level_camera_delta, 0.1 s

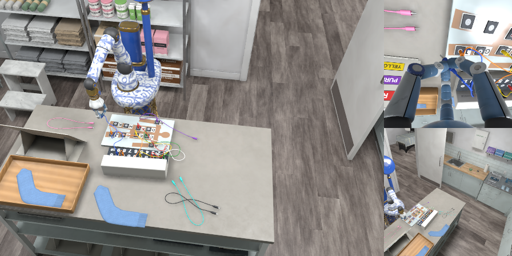R -555 1638 1480, 8 99 -9, 87 -11 -49, 1, tips 0 -6 143, 9 1 144, -10 0 144. Base. Camera 1796, 1 76 65, 100 -1 0

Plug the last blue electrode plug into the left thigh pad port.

R543499468483501471516t500516489i474490480m527490479 B500500500
